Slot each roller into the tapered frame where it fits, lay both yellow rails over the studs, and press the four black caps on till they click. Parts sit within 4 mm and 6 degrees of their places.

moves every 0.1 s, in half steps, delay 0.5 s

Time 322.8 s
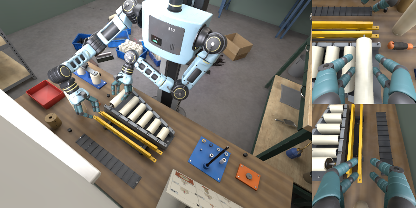C553 R434665358548582468446500416027t519479631i519521631m481521631r481479631e425632449 L461671393471584455417501555049t519532631i519467631m481472636r481528635e543655394

L502504504
L502512504
L502522504
L502530502
L502532500
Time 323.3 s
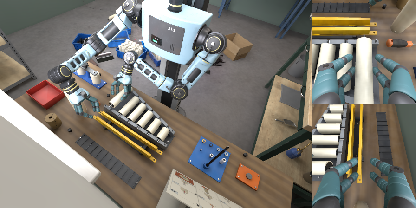C553 R434665358548582468446500416027t519479631i519521631m481521631r481479631e425632449 L460673395471585456417501556049t519532631i519467631m481472636r481528635e543654394

L502532498
L502528498e511508509
L502526498
L502520498
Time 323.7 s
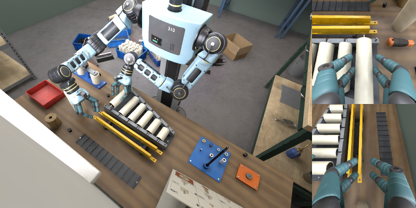C553 R434665358548582468446500416027t519479631i519521631m481521631r481479631e425632449 L460675395471585455417501555049t519532631i519467631m481472636r481528635e544655395

L502516500
L502510500
hold
hold
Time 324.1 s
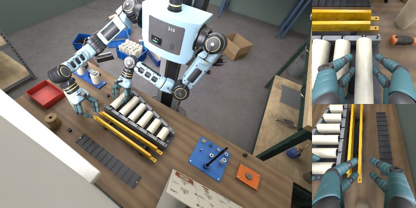C553 R434665358548582468446500416027t519479631i519521631m481521631r481479631e425632449 L460681395471585456417501556049t519532631i519467631m481472636r481528635e545656395

hold
Lm500494500r500505500
Lm500492500r500508500
Lm500490500r500510500
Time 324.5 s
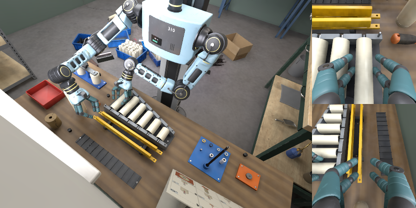C553 R434665358548582468446500416027t519479631i519521631m481521631r481479631e425632449 L460683395471585456417500556049t519532631i519467631m481472636r481528635e546657396

Lm500495499r500505499
Lm500499498r500499499
Lm500498498r500496499
Lm500500498
Lm500502499
Lm500504499
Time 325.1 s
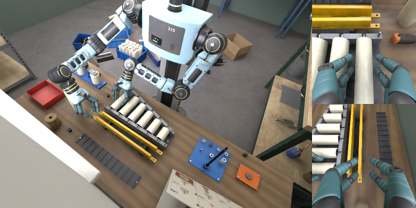C553 R434665358548582468446500416027t519479631i519521631m481521631r481479631e425632449 L460684395471585456417500556049t519532631i519467631m481467636r481534635e546657396

Lm500503501r500499500
Lm500501500r500500499
Lm500499499r500500498
Lm500498498r500501498
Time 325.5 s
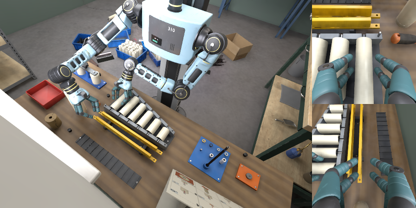C553 R434665358548582468446500416027t519479631i519521631m481521631r481479631e425632449 L460684395471585456417500556049t519532631i519467631m481467634r481533634e546657396

Lr500501498
hold
R502490502e502492498 L502490500e500490498
R502474502e502476498 L502476500r500500499e500476498
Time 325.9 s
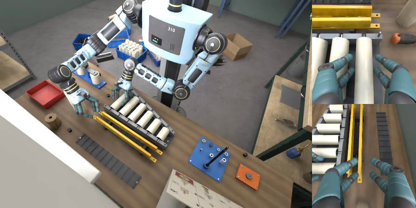C553 R434665358548582468446500416027t519479631i519521631m481521631r481479631e425632449 L460684395471585456417500556049t519532631i519467631m481469633r481532634e547657396

R502456500e502460498 L502456502e498458500
R504438500e500446496 L502440502e498448500
R504432500e500440496 L502432502e496444500
R504436502e500442498 L502436500e498444500
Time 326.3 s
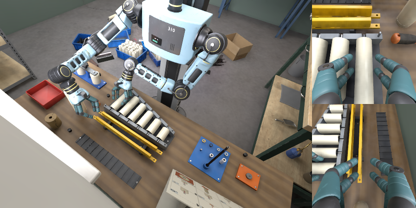C553 R434665358548582468446500416027t519479631i519521631m481521631r481479631e425632449 L460684395471585456417500556049t519532631i519467631m481468632r481533632e547657396

R502442502e500444498 L502440500e498444498
R502444502e502444498 L504444500e500444498
R502444502e502444498 L504444500e500444498
R502446502e502444498 L504448502e502444500
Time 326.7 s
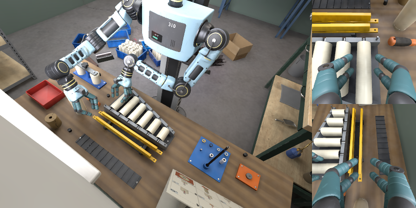C553 R434658358548582468446500416027t519479631i519521631m481521631r481479631e425627449 L460677395471585456417500556049t519532631i519467631m481468631r481532631e546652396

R504458502e504448500 L502458502e502446500
R502474500
hold
hold
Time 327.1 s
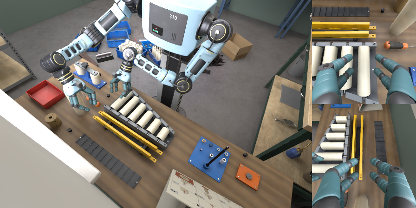C553 R434648358548582468446500416027t519479631i519521631m481521631r481479631e425618449 L460667395471585456417500556049t519532631i519467631m481468631r481533631e546643396

hold
hold
R504496502
hold
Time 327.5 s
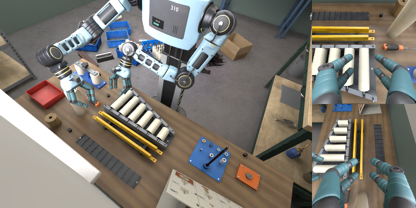C553 R434642358548582468446500416027t519479631i519521631m481521631r481479631e425610449 L460661395471585456417501556049t519532631i519467631m481468631r481533631e546634396

R506500501 L506496497t500493500i500507500m500508500r500493500
R511510505 L512494486500504500500t500496499i500505499m500506499r500495499e514506502
R519524508 L523490471500510500500t500486497i500521495m500521495r500479495e532512498
R534548514 L540484449500522502500t500495500i500505500m500506500r500495500
R549570520 L554482429498534502500t500497501i500503501r500497501
R561588525 L563482418498542502500t500495499i500507499m500508498r500493499
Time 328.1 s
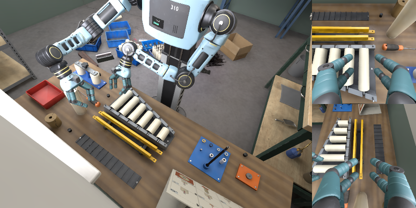C553 R434642358548582468446500416027t519479631i519521631m481521631r481479631e425609449 L460661395471585456417500556049t519532631i519467631m481468631r481533631e546634396

R566598526 L564484416498546500500t500484494i500523491m500523490r500477491
R562602527 L561488418498548500500t500500501i500499501m500498501r500501501e600484424
R555596524 L557490423498550502500e600474426
R540578517 L556494427498550502500
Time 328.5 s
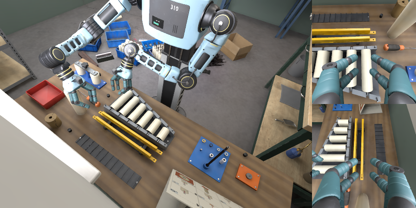C553 R436645359548582468446500416027t519479631i519521631m481521631r481479631e426611450 L463660391469585457420500560025t519521630i519481629m481482629r481519629e551635396

R525554511 L554494429498550502500t500504501r500507502
R513532507 L552498431498550502500
L548498432498550502500
L548502434500550502500i500499500m500499500
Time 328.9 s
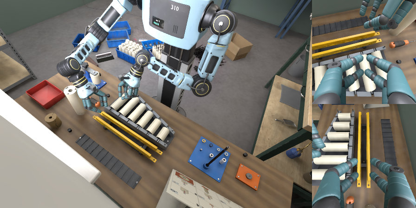C553 R445660362548582468446500416027t519479631i519521631m481521631r481479631e429619456 L472657378459584466436500577005t519513628i519492627m481493626r481508626e566635385

L546502434500550502500
L548506434500550502500
L548506434500550502500
L548508432500550502500
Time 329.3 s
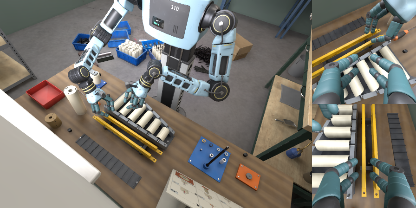C553 R450671364548582468446500416027t519479631i519521631m481521631r481479631e432622458 L480657367450584478460500592026t519522631i519479631m481479631r481521631e582630375

L548510432500550502500
L548514430500550502500
L550516428500550504500
L551522425500550502500
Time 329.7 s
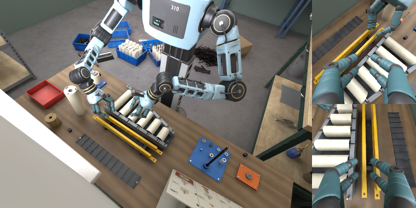C553 R450672364548582468446500416027t519479631i519521631m481521631r481479631e433623458 L487658357445583493487500599027t519522631i519478631m481479631r481521631e593622368

L553530423500550502500
L555540423500548502500
L552548427500544502500
L540546447500534502500
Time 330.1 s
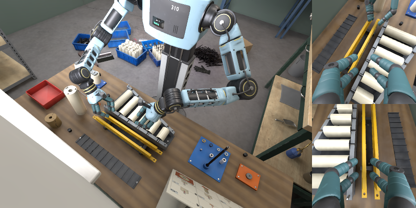C553 R450672364548582468446500416027t519479631i519521631m481521631r481479631e433623458 L495660346445583508515500599027t519522631i519478631m481478631r481521631e599615364

L524536469500522502500
L513522488
L506510497
hold
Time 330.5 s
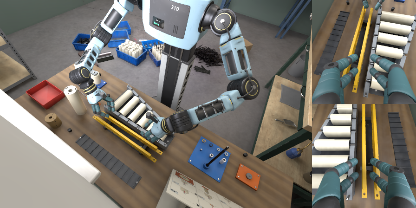C553 R450672364548582468446500416027t519479631i519521631m481521631r481479631e433623458 L503664334448582524541499591027t519522631i519478631m481478631r481521631e597613361

hold
hold
R500500502 L500500502
R500508502 L498508502498500498500
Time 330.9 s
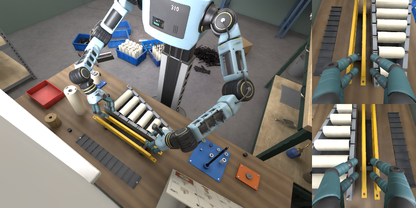C553 R450672364548582468446500416027t519479631i519521631m481521631r481479631e433623458 L508671327451581532554499584027t519522631i519478631m481478631r481521631e592613360

R500518502 L498518502
R500530502 L498530502
R500538502 L498538502
R498538502 L498538502
R498532504 L500532502
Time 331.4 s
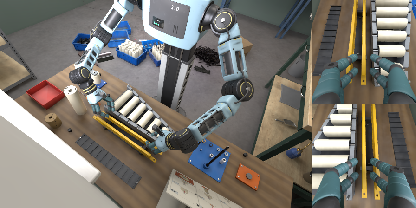C553 R450672364548582468446500416027t519479631i519521631m481521631r481479631e433623458 L509671326451581532554500584027t519522631i519478631m481478631r481521631e592614360

R500520502 L500520502
R500510502
hold
hold
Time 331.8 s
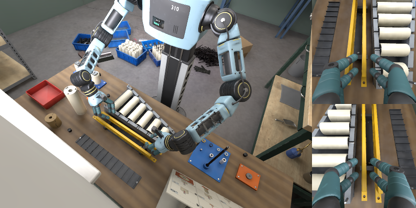C553 R450677364548582469446500416027t519479631i519521631m481521631r481479631e434623458 L508676326452582532555500584027t519522631i519478631m481478631r481521631e590615360

hold
Lm500508500r500493500
Lm500514497r500486497
Lm500514496r500486496
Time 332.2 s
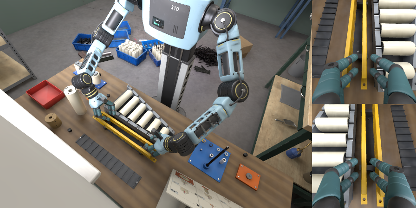C553 R450680364548582469446500416027t519479631i519521631m481521631r481479631e435624457 L508680326452582531555500584027t519522631i519478631m481478631r481521631e588616361

Lm500514495r500486496
Lm500514494r500486494
Lm500515493r500485493
hold
hold
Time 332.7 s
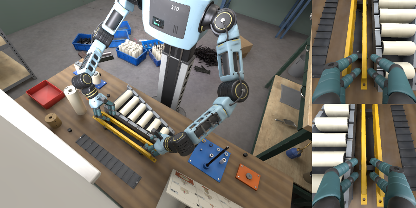C553 R450680364548582468446500416027t519479631i519521631m481521631r481479631e435624457 L508680326452582531554500584027t519522631i519478631m481487630r481514630e588616361

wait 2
Rm500492500r500508500
Rm500487497r500513497
Rm500487497r500513497
Rm500487496r500513496
Rm500487495r500514495
Rm500486494r500515494
hold
Rr500514493
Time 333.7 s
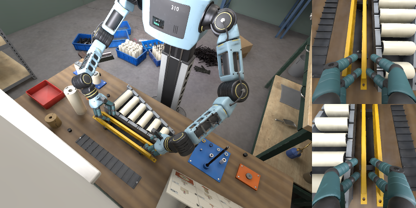C553 R450680364548582468446500416027t519479631i519521631m481516631r481485631e435624457 L508680326452582531554500584027t519522631i519478631m481488630r481511630e588616361

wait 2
R500492504 L500492502
R502480504 L500480502
R503460506 L502460504498502500500
R508442513500502500500 L505442509
R520430536500506500500 L515430526498506500500e539474493
R538428564500512500500 L525428541500510500500
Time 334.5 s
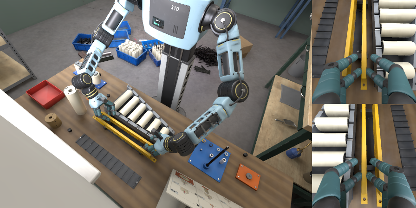C553 R450680364548582468446500416027t519479631i519521631m481512630r481489630e435624457 L508680326452582531554500584027t519522631i519478631m481488630r481511630e588616361

R555440588500516500500 L533438554500516500500
R565452603500520500500 L536452562502520500500
R572468610502522498500 L536466564502524500500
R576478612502524498500e493492612 L534478564502526500500
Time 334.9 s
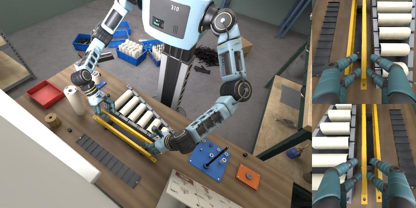C553 R451674365548582468445499417027t519479631i519521631m481512630r481489630e434624458 L509674327452582531555500584027t519522631i519478631m481488630r481511630e591615360

R578488612502524498500 L534490566502526500500
R578498612500522498500 L536498568502524500500
R573510608500518498500 L539510572502520500500
R568520599500514498500 L539520570500516500500
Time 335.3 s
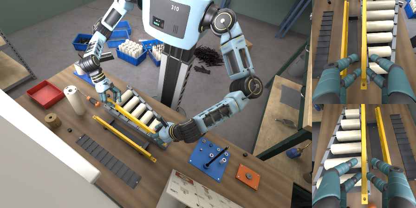C553 R459665378544582464437499422027t519479631i519521631m481512630r481489630e431624472 L513664335455582534562501579027t519522631i519478631m481488630r481511630e599610361

R549524575 L531526555500512500500
R532522547 L520524536
R515516524 L510518519
hold
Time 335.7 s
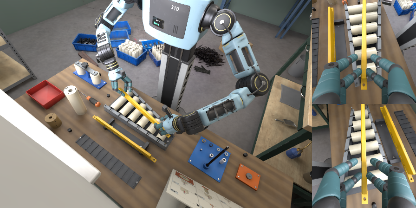C553 R470663395539582458428499431027t519479631i519521631m481512630r481489630e430623490 L519663345460582541572500570027t519522631i519478631m481488630r481511630e605608362

hold
hold
hold
hold
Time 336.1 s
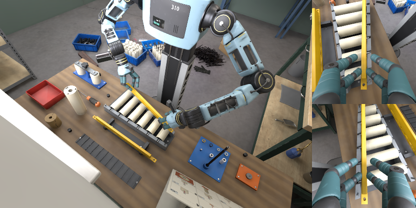C553 R478667406537582456424500435027t519479631i519521631m481512630r481489630e432620502 L524667354462582543576500565027t519522631i519478631m481488630r481511630e610607365

R507502507 L507500507
R512504515 L514504512
R516508518 L518506518
R517510520 L518508518
R512512515 L514510514
R507514509 L509514509
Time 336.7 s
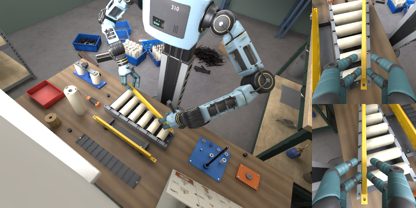C553 R479668407538582456424500434027t519479631i519521631m481512630r481489630e433620503 L524668354463582543576500565027t519522631i519478631m481488630r481511630e611607365

R500516504 L504518503
R500520502 L502520502
R500522504 L500522500
R500522504 L500522502
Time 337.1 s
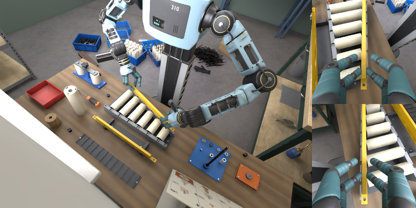C553 R481669409538582456424500434027t519479631i519521631m481512630r481489630e433620505 L526669356463582543576500565027t519522631i519478631m481488630r481511630e613606366

R500520504 L500520502
R500516502 L502516502
R500510502
hold
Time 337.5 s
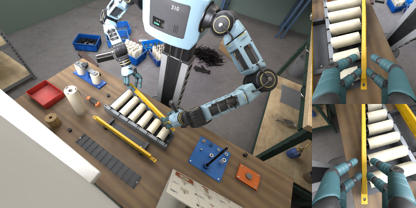C553 R481671410538582456424500435027t519479631i519521631m481512630r481489630e434620505 L527671357463582543576500565027t519522631i519478631m481488630r481511630e613606367

hold
hold
Rm500493497r500507497 Lm500508497r500493497
Rm500501500r500500501 Lm500501500r500501500
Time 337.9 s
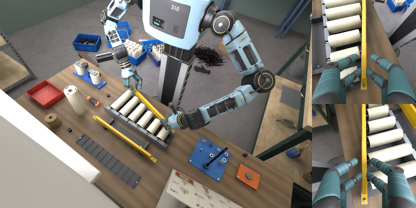C553 R482675410538582456424500434027t519479631i519521631m481512630r481489630e435621505 L527675357463582543576500565027t519522631i519478631m481488630r481511630e612608367

R500498502t500498500i500502500m500502500r500498500 L500498502t500502500i500498500m500498500r500502500
R500496502t500499500i500501500m500502500r500498500 Lt500501500i500499500m500498500r500502500
L500496502
R500494502t500501500 L500494502
R500492502 L500490502
R500486502m500505501r500494501 L500484500i500501500m500498500r500501500
R498470498i500499500m500506501r500493501 L497466494500498500500
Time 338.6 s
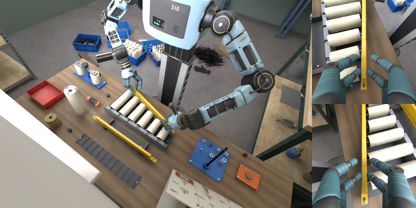C553 R482675410538582457424500434028t519478631i519522631m481514630r481487630e435621505 L527675357463582543576500565029t519523631i519478631m481487630r481513630e612608368

R491452489500498500500m500506501 L490448485500496500500t500499500m500495501r500505501
R470446465502496502500r500496500 L471442457500490500500m500495501r500506501
R446450438502492502500r500498500 L449452426500486500500m500495501
R427464414502488504500 L434470399500480500500r500504501
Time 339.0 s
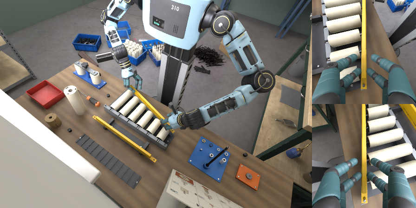C553 R481675410538582457424500434028t519478631i519522631m481515630r481486630e435621505 L527674357463582543576500565029t519523631i519477631m481486630r481514630e612608367

R416478401502486504500m500501500 L424484384500476500500
R411488396504484503500 L419496379500474500500e397520462
R411494394504484503500 L419506381500474500500m500499500r500501500
R411498394502482504500 L424518386498476500500
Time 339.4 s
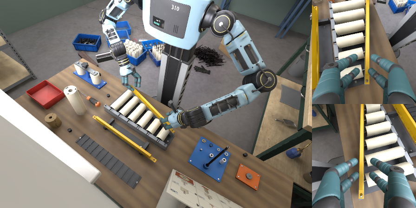C553 R479668407538582457425500434027t519479631i519522631m481520631r481479631e433620504 L525667353462582542574500567028t519522631i519478631m481481631r481518631e612606366

R411502394502482504500 L431526397498480500500
R411506394502482504500 L451532427
R411510394503484506500 L471530457498492500500
R416520401501488506500 L488522481
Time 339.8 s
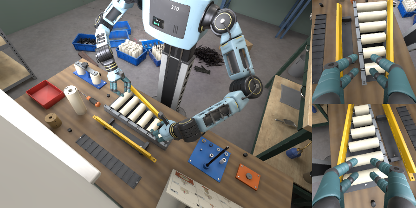C553 R466665391539584463431500428027t519479631i519522631m481521631r481479631e430623490 L513665334457582538565499576028t519522631i519478631m481479631r481521631e599611361

R427526414501490506500
R448530440
R468528466500496504500
R484520486
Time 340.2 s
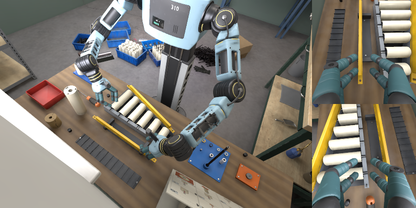C553 R451666374542585469439501421027t519479631i519522631m481521631r481479631e429622471 L502669319453581534557499582028t519522631i519478631m481479631r481521631e581612356

hold
hold
hold
hold
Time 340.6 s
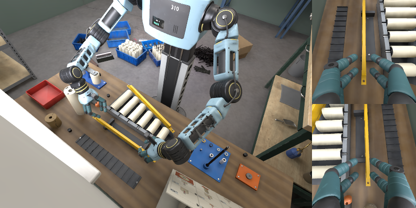C553 R440670361542586472443501418027t519479631i519522631m481521631r481479631e431618453 L501671317453582533556499583028t519522631i519478631m481479631r481522631e578612356

R502510502498500500500 L500508502498498500500
R502520502 L500518502
R502534502 L500532504
R502542502 L500540504
R502540502 L500538504
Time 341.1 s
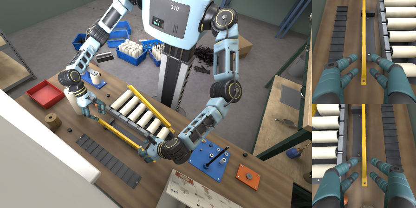C553 R439672360541587472444500417027t519479631i519522631m481521631r481479631e432618450 L501671317453582533556500583028t519522631i519478631m481479631r481522631e578612356

R500534502 L502532502
L500520502
R500510502
hold
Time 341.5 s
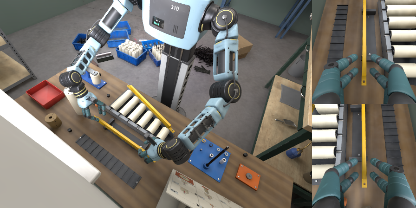C553 R439674360541587472444500417027t519479631i519522631m481521631r481479631e432618450 L501674317452582532556500583028t519522631i519478631m481479631r481522631e577612356

hold
hold
hold
hold
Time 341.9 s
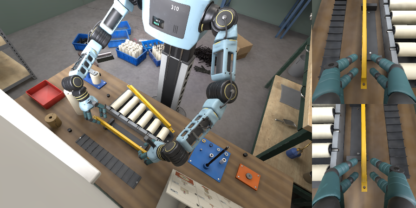C553 R439680359541587472444500417027t519479631i519522631m481521631r481479631e434619449 L501679317452582532556500583028t519522631i519478631m481479631r481522631e575614357

hold
L500498504
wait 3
Lm500510500r500490500
Lm500514497r500486497
Lm500514496r500486496
Lm500514495r500486495
